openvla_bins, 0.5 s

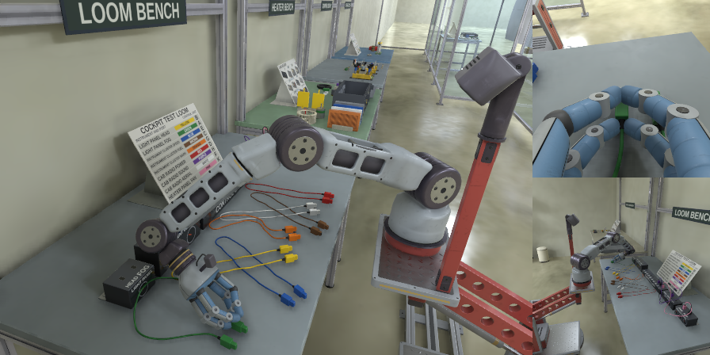R -76 311 825, 69 72 -10, -48 36 -80, 0, tips 18 -5 146, 18 6 146, -18 9 147, -18 -8 147. Base. Camera 679, 4 -90 -44

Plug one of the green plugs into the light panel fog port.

125 111 121 128 128 128 0 128 128 128 128 128 128 128 128 128 128 128 128 128 128 128
